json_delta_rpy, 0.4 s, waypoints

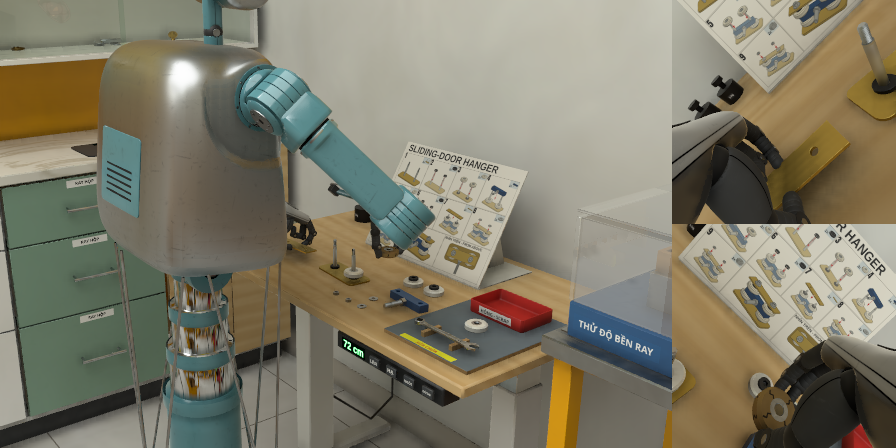R 433 -108 109, 0 1 -100, 100 4 0, 40, tips 15 17 124, 21 73 125, 4 72 125. L 406 231 18, 0 -1 -100, -100 1 0, 17, tips 17 -24 107, 17 -67 108, 6 -45 63. Base. Camera -742 -1486 749, 57 76 -31, 80 -60 0

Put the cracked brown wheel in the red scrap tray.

{"right": {"position": {"x": 61.9, "y": -151.1, "z": 0.1}, "rotation": {"roll": -0.3, "pitch": 0.0, "yaw": -25.5}, "grip": 0.26, "thumb": {"thumb_x": 1.4, "thumb_y": 15.8, "thumb_z": -2.5}, "index": {"index_x": -0.5, "index_y": -11.5, "index_z": -2.6}, "middle": {"middle_x": 0.4, "middle_y": -5.3, "middle_z": -1.7}}, "left": {"position": {"x": 0.0, "y": 0.1, "z": 0.4}, "grip": 0.02, "thumb": {"thumb_x": -0.3, "thumb_y": -5.8, "thumb_z": -2.8}, "index": {"index_x": 1.7, "index_y": 8.8, "index_z": -3.9}, "middle": {"middle_x": 0.0, "middle_y": 0.5, "middle_z": 0.6}}, "base": {"forward": 0.0, "left": -0.1, "turn_left": 0.0}}
